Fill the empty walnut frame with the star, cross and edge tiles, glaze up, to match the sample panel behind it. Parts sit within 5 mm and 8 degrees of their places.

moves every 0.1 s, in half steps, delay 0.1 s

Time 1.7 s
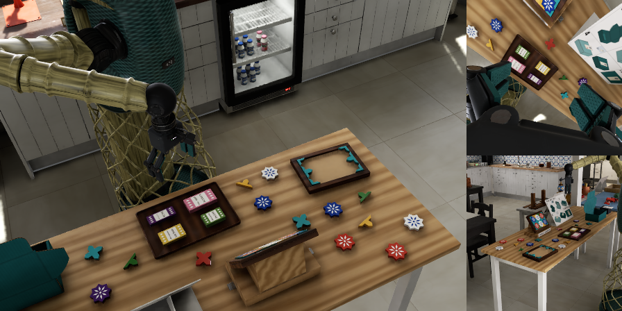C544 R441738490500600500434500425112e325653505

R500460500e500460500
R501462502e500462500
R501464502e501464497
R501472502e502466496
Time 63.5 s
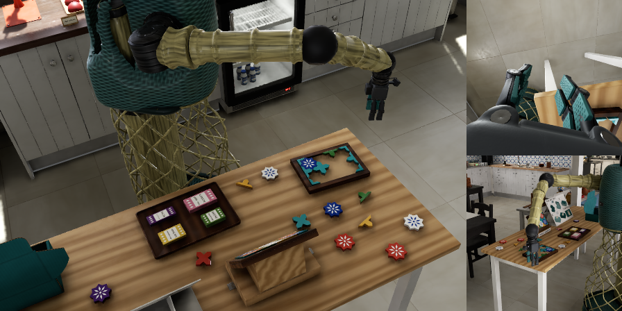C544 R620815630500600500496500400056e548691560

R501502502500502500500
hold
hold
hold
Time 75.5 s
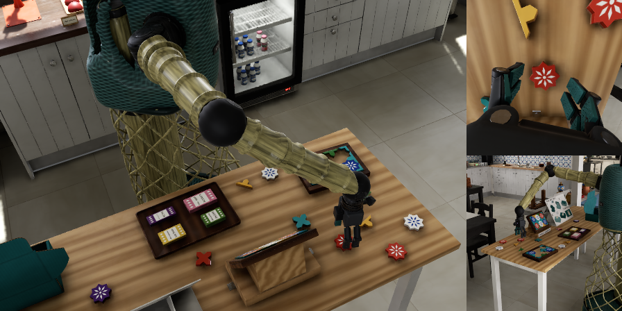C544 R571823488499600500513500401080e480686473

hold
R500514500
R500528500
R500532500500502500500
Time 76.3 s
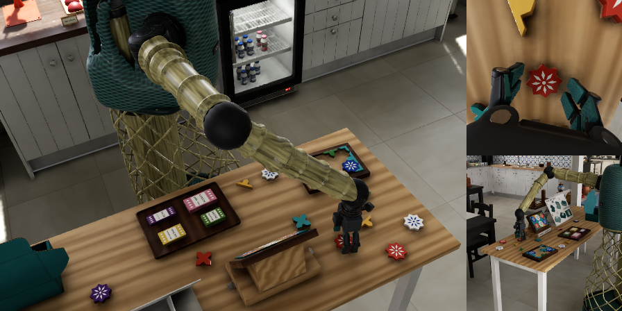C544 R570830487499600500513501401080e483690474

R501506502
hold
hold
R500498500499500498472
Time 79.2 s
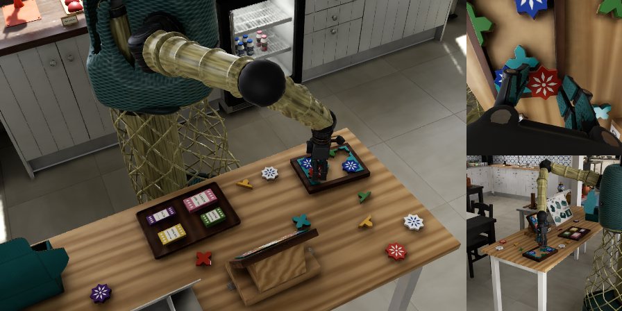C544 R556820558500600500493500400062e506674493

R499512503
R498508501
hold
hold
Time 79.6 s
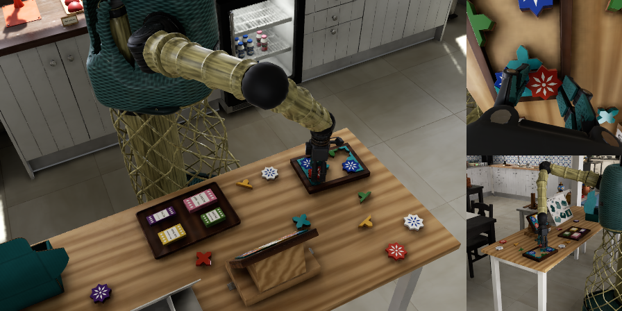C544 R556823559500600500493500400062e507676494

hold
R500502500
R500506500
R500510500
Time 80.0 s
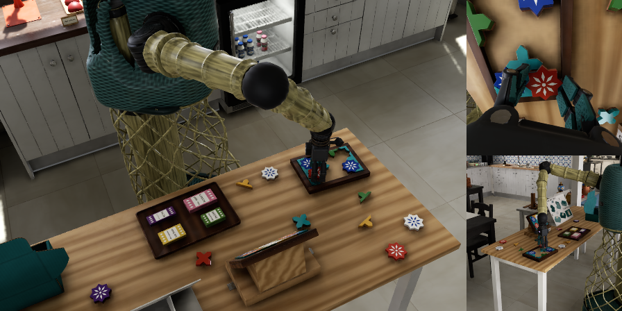C544 R556824559500600500493500400062e507676494

R500512500
R500510500
R500508500
hold
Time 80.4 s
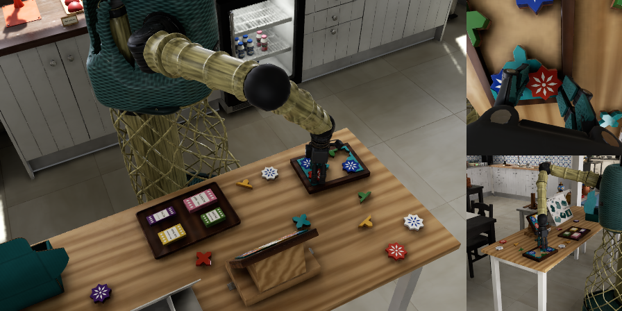C544 R556826559500600500493500400062e508678494

hold
R498502501500500500510
R498502501500500500508
hold
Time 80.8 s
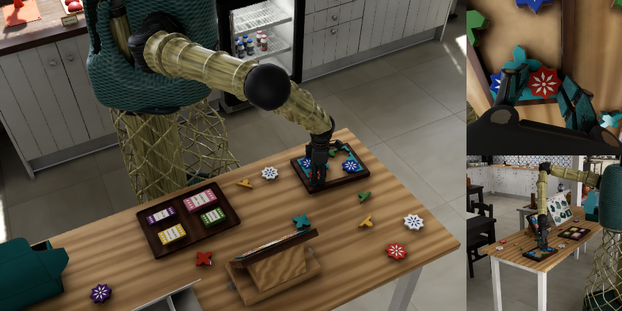C544 R556827559500600500494500400070e509678495

hold
hold
hold
R496478500500502500500
R487460501500504500479e477474486
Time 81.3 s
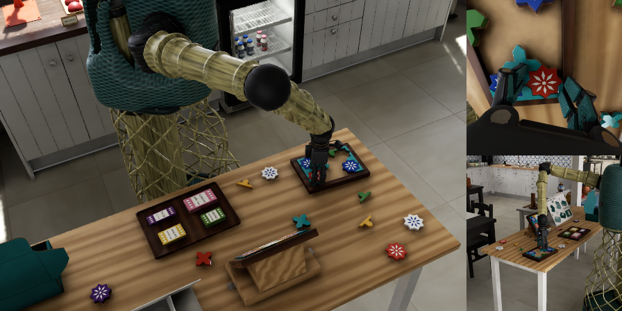C544 R556826559500600500493500400070e509678495

R455458500500508500500e463472476
R421470498500512500500e455476470
R404486497500514500500e452486466
R395500498501514502500e450500463
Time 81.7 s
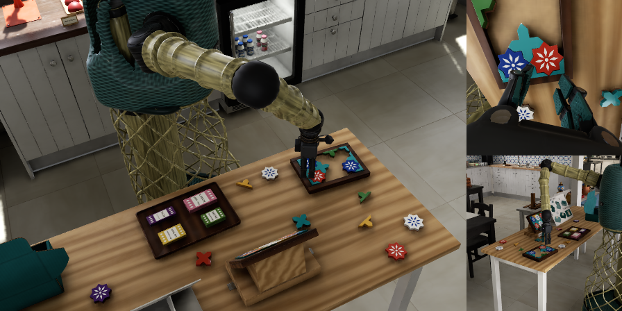C544 R544819559501600500486500401049e501672490

R393506499501514502500e450512463
R393508499498516501500e451518460
R395508498498516501500e448522459
R397510499501514502500e444528460
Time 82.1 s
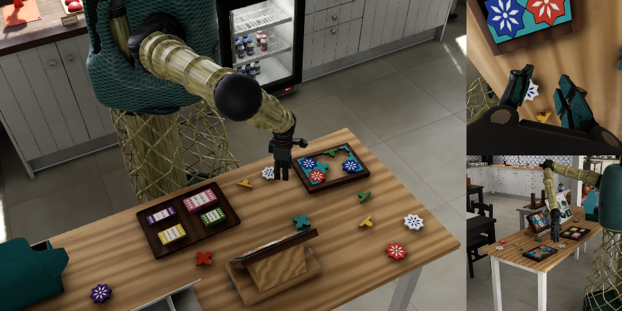C544 R521820558500600500475500403049e491674481

R406508498501512502500e443528463
R418506498500510500500e445530466
R431506499498510501500e454530472
R443506500498508501500e462526477
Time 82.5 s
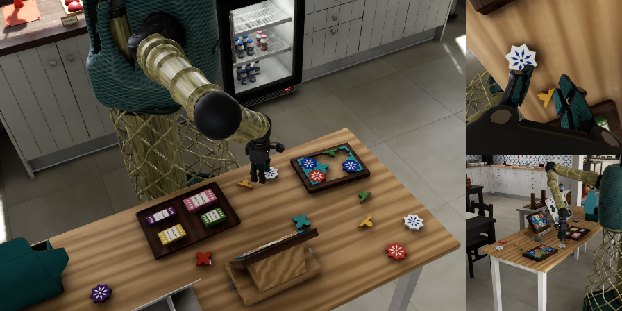C544 R502821557501600500467501406049e478680473

R458504501501506502500e473514487
R469500500e477508491
R479500501
R488502500
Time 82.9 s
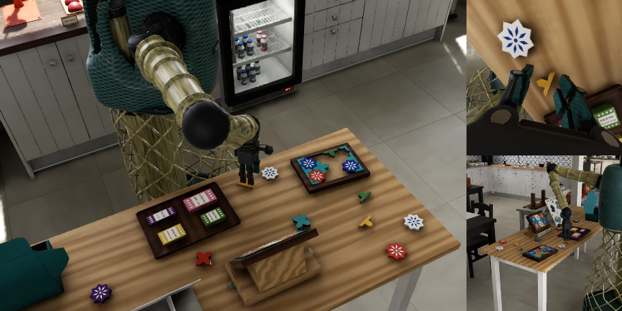C544 R493822557500600501463501407049e471684469

hold
R498500501
hold
hold
R499512503
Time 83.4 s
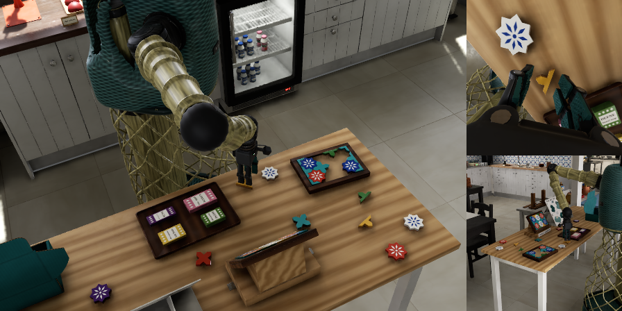C544 R492822557500600501463501407049e470685468

R499526503
R498532501500502500500
R500526500
R498520501
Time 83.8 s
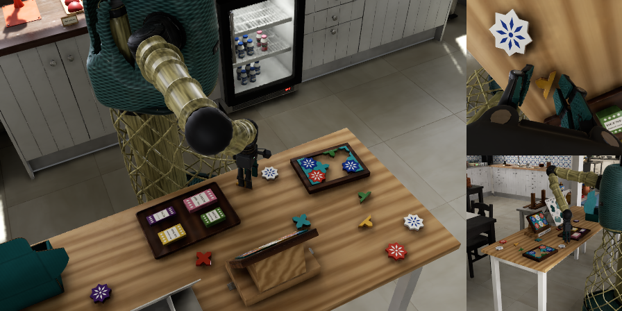C544 R492828557499600501463500407049e472689469

R499514503
R501510502
hold
R500502500
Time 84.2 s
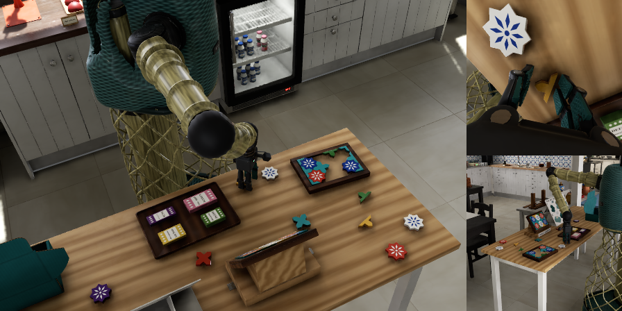C544 R492830557500600501463500407049e473692469

R500500500499500498471
hold
hold
hold
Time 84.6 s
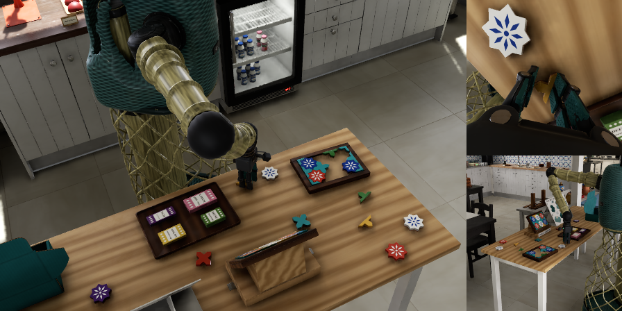C544 R492831557500600500463500407032e473692469

hold
hold
R501478502500498500500
R508456502500494500500
R533442503498488501500
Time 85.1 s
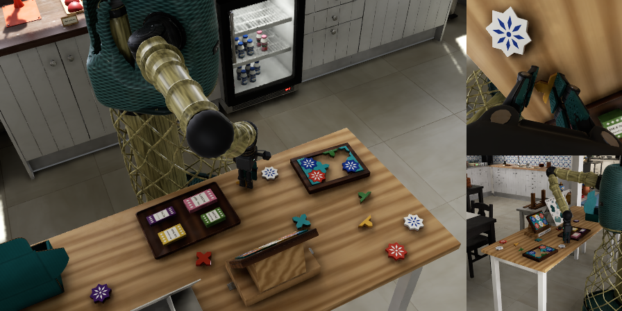C544 R492827557501600500464501407033e472691469

R561444506499482503500
R588462508499480503500
R602482508500478500500
R609492507500478500500
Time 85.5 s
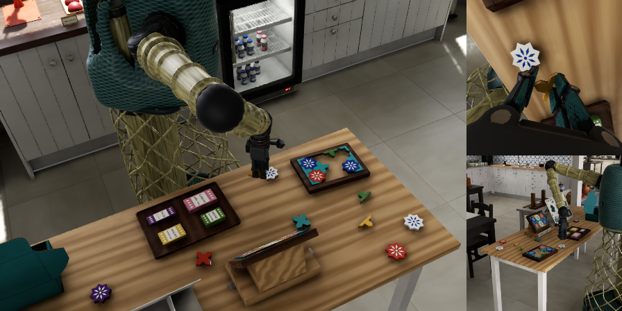C544 R507818558500600500476500403033e480677475

R609496507500478500500e567472550
R607498508500478500500e561482547
R607500508501478497500e559482548
R609498507501478497500e556486547
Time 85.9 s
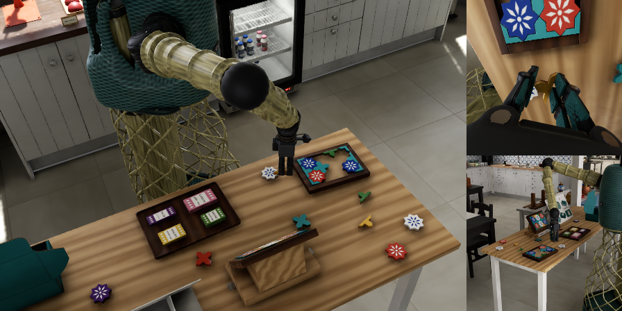C544 R530818560499600500493500400033e495670486

R607498508499478498500e550496542
R606498506500478500500e545504538
R604498507502478499500e540510534
R597500507501480497500e534512528
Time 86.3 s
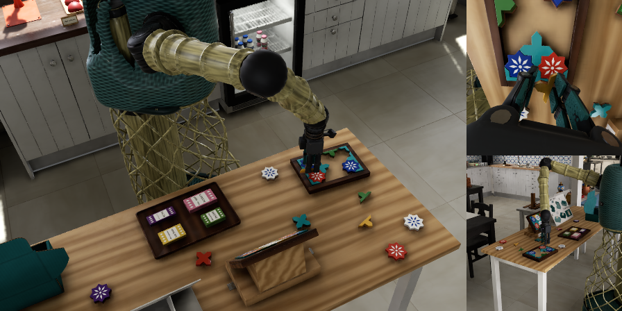C544 R553817562499600500509500400033e506668496

R591500506499482498500e533518526
R579500505499484498500e528520522
R570502505499486498500e527522521
R562504504501488497500
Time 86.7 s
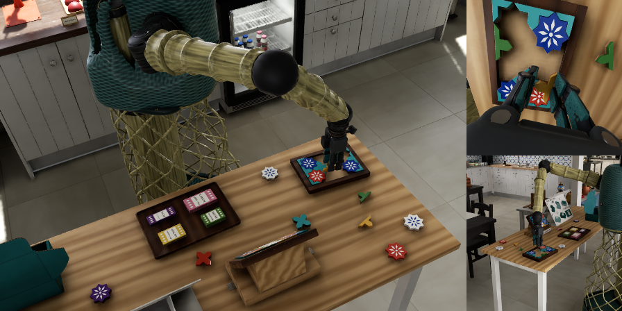C544 R572818563499600500523500403033e514672502

R552506503500488500500
R542510502500490500500
R533512503499494498500
R520516502499496498500
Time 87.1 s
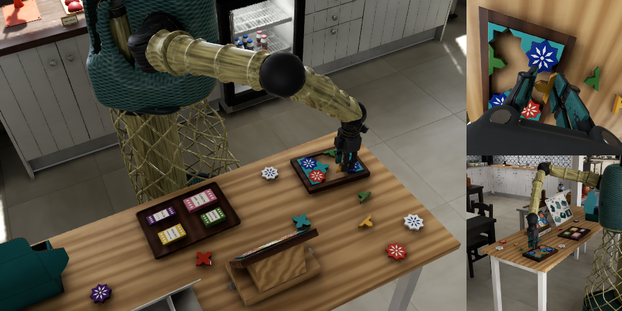C544 R582820564499600500530500405033e518677505

R510516501
R503512501
R500506500
R498502501e496508493
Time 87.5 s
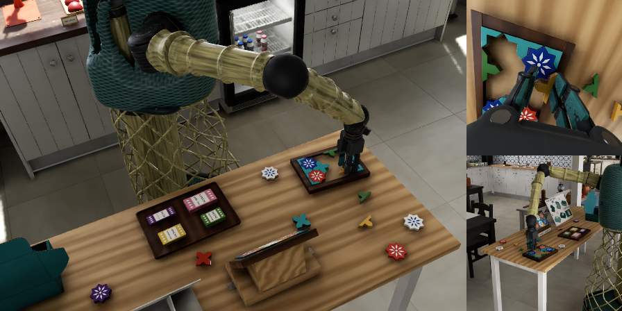C544 R584823564500600500531500405033e521679507

Re496508493
hold
hold
R500502500
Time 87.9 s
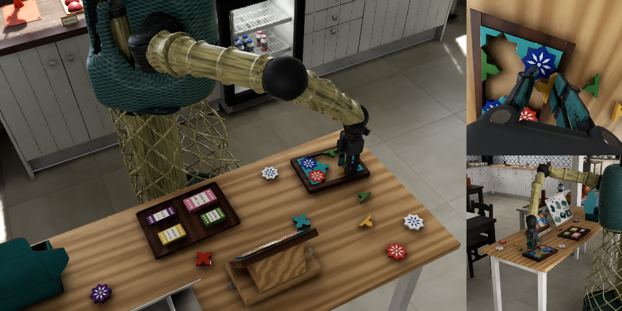C544 R584823564500600500531500405033e520680507

R500506500502498499500
R500512500507498503500
R501514497512500504500
R504514495514500503500
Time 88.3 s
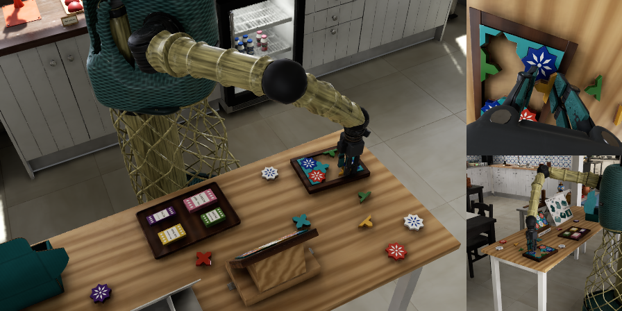C544 R584825564498600503532503405033e520682506

R505510497513500501500
R502506499
R502500499503500501500
hold
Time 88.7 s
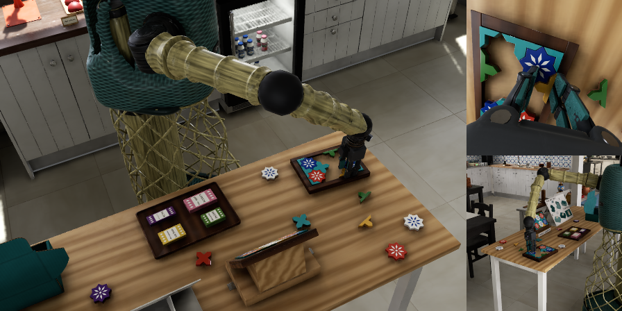C544 R585826564497599510532511406032e517688501

hold
R500500500
hold
R500500500498500501510
R500500500498500501505
hold
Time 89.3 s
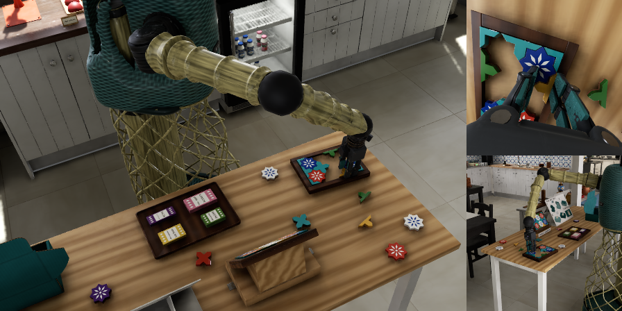C544 R585826564496599510531511406034e517688501

hold
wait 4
R499502503
hold
hold
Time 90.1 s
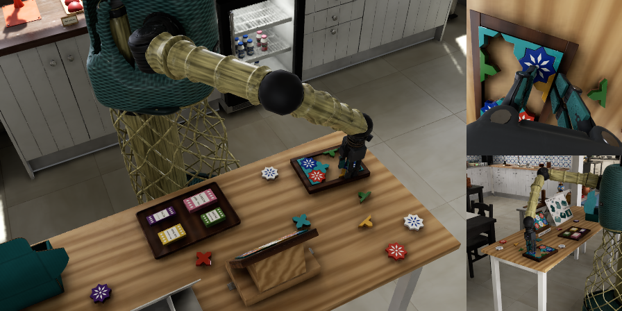C544 R585826564496599510531510406038e517688502

R501480497
R503460486500500500540
R513456454499502498540e472480475
R522470422497504499539e468494468
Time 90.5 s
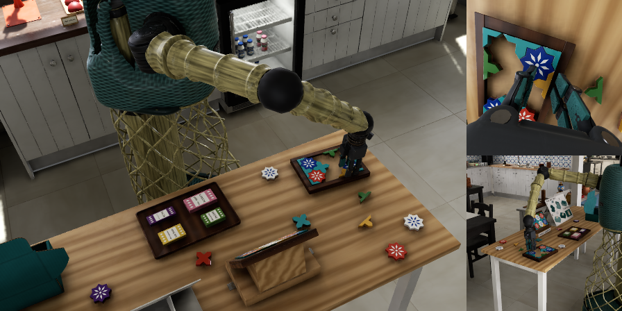C544 R585823562496599509531510406041e516685501

R526488403497506499500e471508469
R529500396497506499500e472512471
R531506395497506499500e478518476
R531506395494506499500e483522480
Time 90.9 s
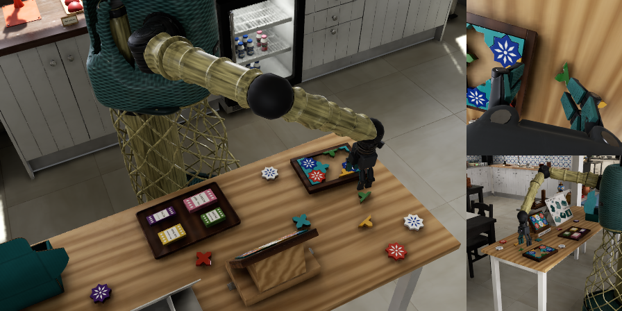C544 R591819543497600508528508404080e509685494

R529506396494506499500
R531504395496506498500
R529506396496506498500
R529506396494506499500e492524491
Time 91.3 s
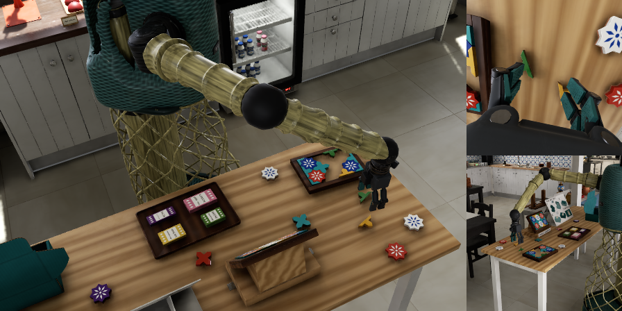C544 R598820520498600506524506403080e506690490

R531506395494506499500e496530493
R528506399494504499500e500534496
R527506407496504498500
R524504418496504498500
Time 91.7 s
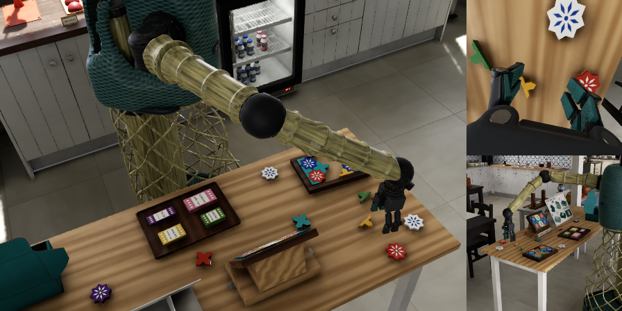C544 R604822498499600503520503402080e505696488

R521502432496504498500
R516502447494504499500
R512502459
R511500469
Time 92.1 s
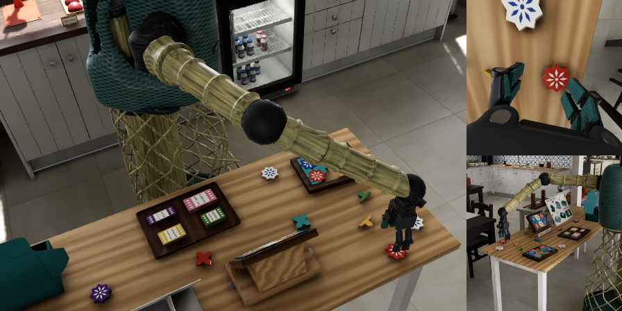C544 R609823482499600501517501401080e506701489

R506500480
R502500489
hold
hold
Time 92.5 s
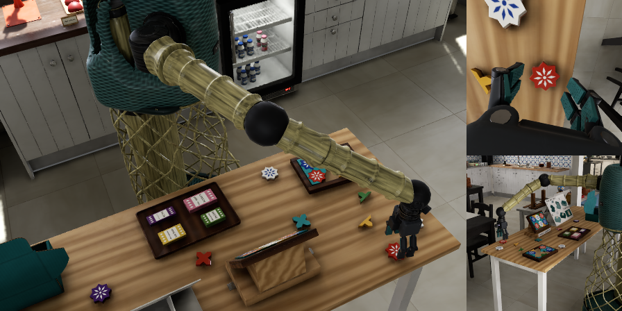C544 R610823477500600500517500401080e507703490

R501498502
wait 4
R500498500
hold
hold
hold
R498512501
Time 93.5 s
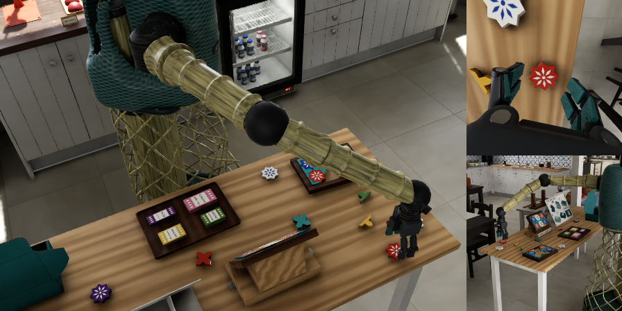C544 R610823477500600500517500401080e507703490

R498526501500502500500
R498532501e501528502
R501526502e502522503
R498522501e499516503
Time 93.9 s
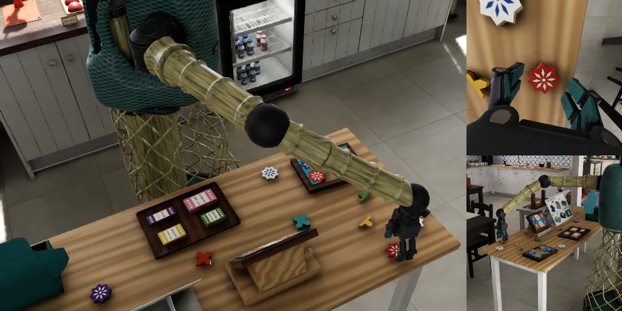C544 R610828477500600500516500401080e508707491

R501512502
R499510503
R501504502
hold
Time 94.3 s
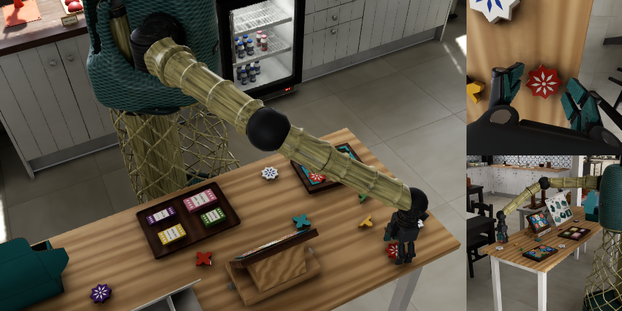C544 R610831477500600500516500401080e509710492

R500500500500502500471
hold
hold
R498498501
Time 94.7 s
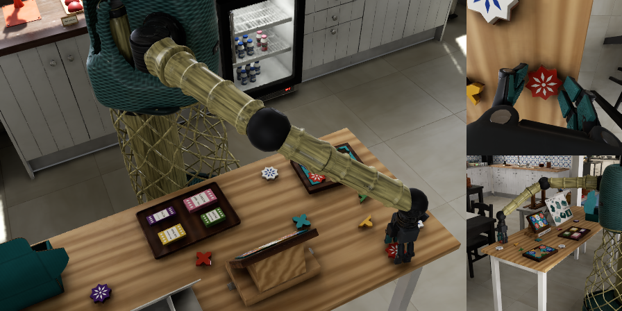C544 R610832477500600500515500401063e509710492

hold
hold
hold
R499474503500498500500
